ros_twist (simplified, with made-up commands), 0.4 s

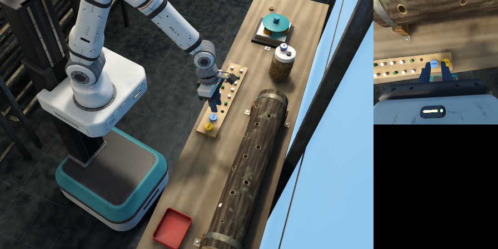R 500 156 111, 28 0 -96, 13 -99 4, 26. Base. Camera 839 -567 1161, -30 47 -83, 84 54 0

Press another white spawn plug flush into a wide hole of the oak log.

twist: {linear: {x: -0.075, y: 0.158, z: -0.056}, angular: {x: 0.00, y: 0.47, z: 0.10}}
gripper: {position: 0.026}
cmd_vel: {linear: {x: 0.000, y: 0.000}, angular: {z: 0.000}}
